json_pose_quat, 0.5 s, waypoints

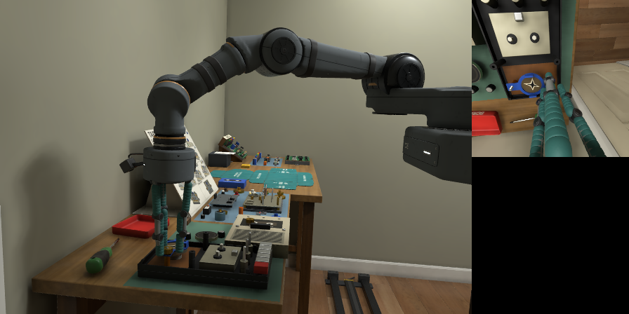R 640 110 63, 1 1 -100, -63 78 0, 32. Base. Camera 399 845 350, 14 -98 -13, -99 -15 3
{"arm": {"position": [0.640, 0.110, 0.063], "rotation": [0.005, -0.333, 0.943, 0.002], "gripper": 0.032}, "base": [0.000, 0.000, 0.000]}

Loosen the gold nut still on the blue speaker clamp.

{"arm": {"position": [0.641, 0.110, 0.063], "rotation": [0.004, -0.333, 0.943, 0.002], "gripper": 0.012}}
